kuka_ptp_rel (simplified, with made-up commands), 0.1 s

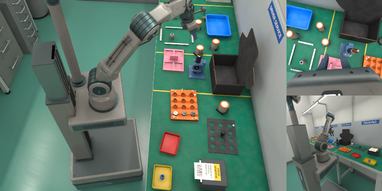R joints 6 31 51 92 -47 56 -125, 599 251 225, 39 -1 -92, 8 -100 4, 36. Torso joints 443. Base. Camera 151 -828 1229, 9 57 -82, 99 -14 0

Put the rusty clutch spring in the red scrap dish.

PTP_REL {A1 3.14, A2 -1.90, A3 -0.13, A4 2.01, A5 0.47, A6 -2.92, A7 -0.08}
